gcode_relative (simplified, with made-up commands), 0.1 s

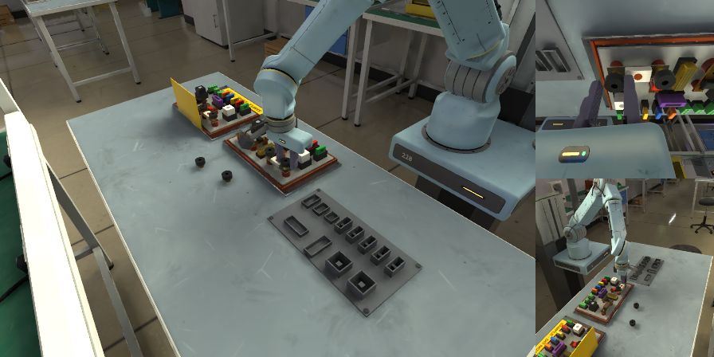R 508 -181 68, 0 0 -100, 19 -98 0, 32. Base. Camera 871 320 533, -41 -64 -65, -81 58 -6

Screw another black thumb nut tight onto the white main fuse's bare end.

G91 G1 X1.8 Y-1.2 Z0.2 A0.1 B-0.1 C4.0 S39.5
